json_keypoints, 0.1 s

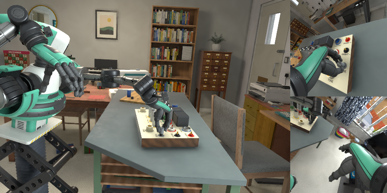R 344 -328 286, 1 0 -100, 100 0 1, 96, tips 15 -12 123, 21 106 124, 4 106 125, -13 107 122, -28 104 102. L 633 -40 83, 0 -1 -100, -65 -76 1, 17, tips 15 -29 125, 24 -61 126, 6 -61 125, -10 -40 66, -21 -39 60. Base. Camera 675 -904 433, -13 96 -24, 99 15 5
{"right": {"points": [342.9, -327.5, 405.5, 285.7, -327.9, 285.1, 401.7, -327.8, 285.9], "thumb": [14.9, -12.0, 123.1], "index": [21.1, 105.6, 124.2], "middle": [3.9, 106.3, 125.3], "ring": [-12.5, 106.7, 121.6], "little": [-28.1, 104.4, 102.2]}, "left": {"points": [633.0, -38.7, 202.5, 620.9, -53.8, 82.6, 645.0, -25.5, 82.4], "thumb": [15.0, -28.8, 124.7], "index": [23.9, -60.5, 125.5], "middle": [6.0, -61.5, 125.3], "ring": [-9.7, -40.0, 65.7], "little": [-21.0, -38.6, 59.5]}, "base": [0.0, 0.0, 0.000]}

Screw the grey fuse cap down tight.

{"right": {"points": [342.7, -327.8, 405.5, 285.4, -328.2, 285.1, 401.4, -328.1, 285.9]}, "left": {"points": [632.7, -39.3, 201.8, 625.7, -47.7, 81.9, 638.7, -32.4, 81.7], "thumb": [15.9, -40.2, 121.7], "index": [22.8, -58.9, 124.4], "middle": [5.6, -57.5, 123.6], "ring": [-9.7, -40.0, 62.7], "little": [-20.0, -38.6, 56.5]}, "base": [0.0, -0.1, 0.000]}
